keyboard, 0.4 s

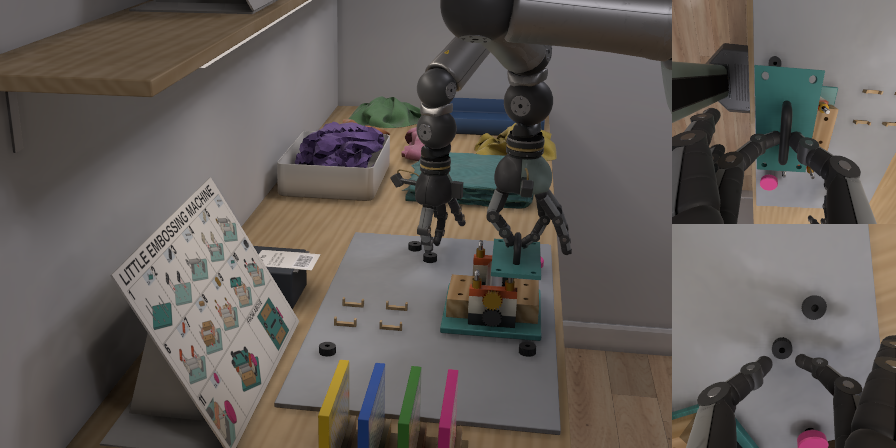R 192 713 1791, 0 100 0, 46 0 89, 26, tips 0 -23 145, 23 102 129, 0 21 147, -23 102 129. L 302 588 1488, 0 100 1, -98 0 19, 6, tips 0 14 144, 23 -78 145, 0 -10 146, -23 -78 145. Base. Camera 765, 0 35 94, 100 1 0

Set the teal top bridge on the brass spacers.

R> a1 s2 L> s2 x6
